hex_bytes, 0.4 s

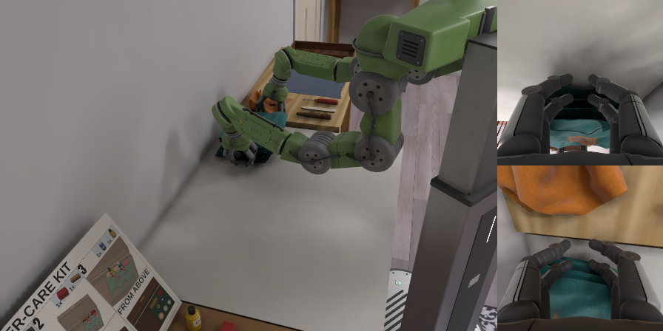R 30 869 1590, -29 95 10, 91 31 -28, 26, tips 18 -21 147, 18 21 146, -18 20 146, -18 -21 146. L -66 878 1304, 13 93 35, -95 2 30, 22, tips 18 19 147, 18 -19 147, -18 -19 147, -18 21 147. Base. Camera 916, -3 57 82, 100 5 0

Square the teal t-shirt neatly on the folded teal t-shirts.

7EA8677DE800800800CAD8008008008008008008008008008007FE80F80979C809800800800D318008008008008008008008008008007E07F5800800800
